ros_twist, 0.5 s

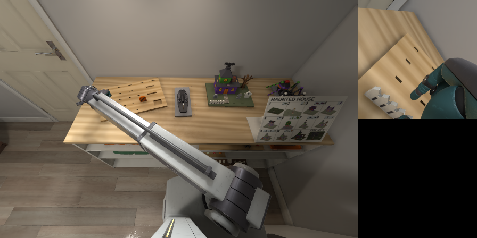R 614 654 88, 5 -16 -99, 96 29 0, 8, tips 21 27 122, 21 69 123, 5 29 74, -8 26 70, -18 29 63. Base. Head 0 57. Camera 23 173 799, 54 0 -84, 0 -100 0

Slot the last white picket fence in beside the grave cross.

twist: {linear: {x: 0.000, y: 0.001, z: -0.010}, angular: {x: 0.00, y: 0.00, z: 0.00}}
gripper: {position: 0.007}
thumb: {thumb_x: 0.000, thumb_y: 0.000, thumb_z: 0.000}
index: {index_x: 0.000, index_y: -0.003, index_z: 0.000}
middle: {middle_x: 0.000, middle_y: 0.000, middle_z: 0.000}
ring: {ring_x: 0.000, ring_y: 0.000, ring_z: 0.000}
little: {little_x: 0.000, little_y: 0.000, little_z: 0.000}
cmd_vel: {linear: {x: 0.000, y: 0.000}, angular: {z: 0.000}}
head: {pan: 0.00, tilt: 0.00}
